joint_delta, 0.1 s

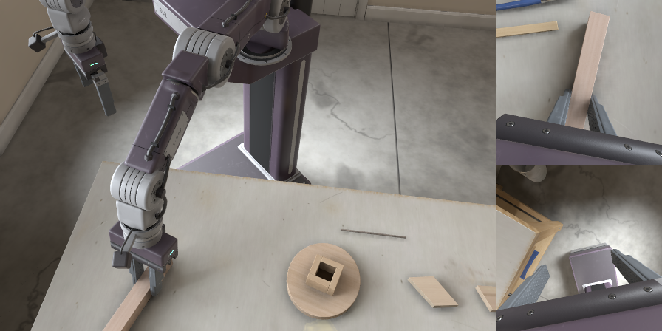R joints -32 39 82 0 59 32, 432 50 106, 0 0 -100, 0 -100 0, 110. L joints 31 70 42 1 56 -5, 563 483 19, 19 9 -98, 44 -90 0, 29. Torso joints 684. Camera 627 891 861, -37 -49 -79, -80 60 0

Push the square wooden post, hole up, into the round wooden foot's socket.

L500494511500496500471
